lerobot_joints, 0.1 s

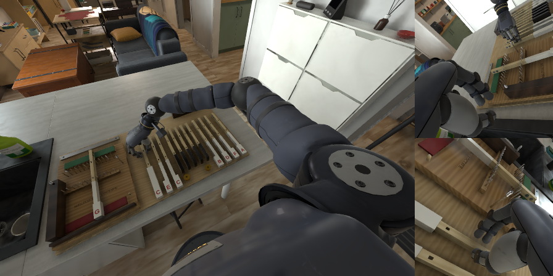R joints 76 26 -96 78 108 -45 -47, 554 -10 952, 0 4 -100, 8 100 4, 14, tips 15 32 125, 24 61 125, 7 61 125, -10 41 66, -22 39 60. L joints 71 75 -66 70 136 -80 -78, 520 441 1132, 11 -28 -96, -35 89 -29, 14, tips 15 -32 124, 23 -61 125, 6 -61 125, -10 -40 66, -21 -39 59. Torso joints 796. Base. Camera 113 -41 1500, 51 -34 -79, -55 -83 0
{"right_j1.pos": 76.5, "right_j2.pos": 26.0, "right_j3.pos": -96.2, "right_j4.pos": 77.8, "right_j5.pos": 108.5, "right_j6.pos": -44.6, "right_j7.pos": -46.5, "right_grip.pos": 14, "right_thumb_x.pos": 15.2, "right_thumb_y.pos": 32.1, "right_thumb_z.pos": 124.6, "right_index_x.pos": 24.1, "right_index_y.pos": 61.0, "right_index_z.pos": 125.1, "right_middle_x.pos": 6.7, "right_middle_y.pos": 60.8, "right_middle_z.pos": 125.4, "right_ring_x.pos": -10.0, "right_ring_y.pos": 40.6, "right_ring_z.pos": 65.5, "right_little_x.pos": -21.6, "right_little_y.pos": 39.1, "right_little_z.pos": 59.6, "left_j1.pos": 71.0, "left_j2.pos": 74.7, "left_j3.pos": -65.9, "left_j4.pos": 69.6, "left_j5.pos": 136.0, "left_j6.pos": -80.3, "left_j7.pos": -78.2, "left_grip.pos": 15, "left_thumb_x.pos": 14.8, "left_thumb_y.pos": -32.2, "left_thumb_z.pos": 124.4, "left_index_x.pos": 23.4, "left_index_y.pos": -61.2, "left_index_z.pos": 125.4, "left_middle_x.pos": 5.8, "left_middle_y.pos": -61.3, "left_middle_z.pos": 124.9, "left_ring_x.pos": -9.8, "left_ring_y.pos": -40.3, "left_ring_z.pos": 66.1, "left_little_x.pos": -21.5, "left_little_y.pos": -39.4, "left_little_z.pos": 59.5, "t1.pos": 795.9, "forward.pos": 0.0, "left.pos": 0.0, "turn_left.pos": 0.0}

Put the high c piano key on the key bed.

{"right_j1.pos": 75.5, "right_j2.pos": 25.7, "right_j3.pos": -96.1, "right_j4.pos": 77.1, "right_j5.pos": 108.2, "right_j6.pos": -44.2, "right_j7.pos": -47.3, "right_grip.pos": 14, "right_thumb_x.pos": 15.3, "right_thumb_y.pos": 32.1, "right_thumb_z.pos": 124.6, "right_index_x.pos": 24.2, "right_index_y.pos": 60.3, "right_index_z.pos": 125.0, "right_middle_x.pos": 6.8, "right_middle_y.pos": 60.0, "right_middle_z.pos": 125.3, "right_ring_x.pos": -10.0, "right_ring_y.pos": 40.6, "right_ring_z.pos": 65.3, "right_little_x.pos": -20.6, "right_little_y.pos": 38.7, "right_little_z.pos": 59.3, "left_j1.pos": 71.0, "left_j2.pos": 74.7, "left_j3.pos": -65.9, "left_j4.pos": 69.6, "left_j5.pos": 136.0, "left_j6.pos": -80.3, "left_j7.pos": -78.2, "left_grip.pos": 14, "left_thumb_x.pos": 15.0, "left_thumb_y.pos": -32.8, "left_thumb_z.pos": 124.4, "left_index_x.pos": 23.3, "left_index_y.pos": -61.1, "left_index_z.pos": 125.4, "left_middle_x.pos": 5.8, "left_middle_y.pos": -61.4, "left_middle_z.pos": 124.9, "left_ring_x.pos": -9.8, "left_ring_y.pos": -40.3, "left_ring_z.pos": 65.6, "left_little_x.pos": -20.7, "left_little_y.pos": -38.9, "left_little_z.pos": 59.6, "t1.pos": 795.9, "forward.pos": 0.0, "left.pos": 0.0, "turn_left.pos": 0.0}
